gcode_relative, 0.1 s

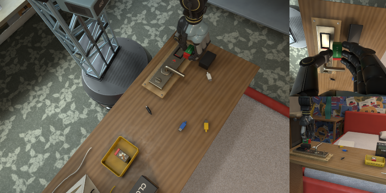R 609 -89 895, 1 0 -100, 98 -17 1, 24, tips 0 -26 175, 30 20 178, 0 21 178, -30 21 178. Camera 742 -608 1626, -27 31 -91, 90 42 -13

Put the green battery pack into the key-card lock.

G91 G1 X-11.6 Y6.3 Z-3.0 A-0.1 B0.1 C-1.0 S9.2
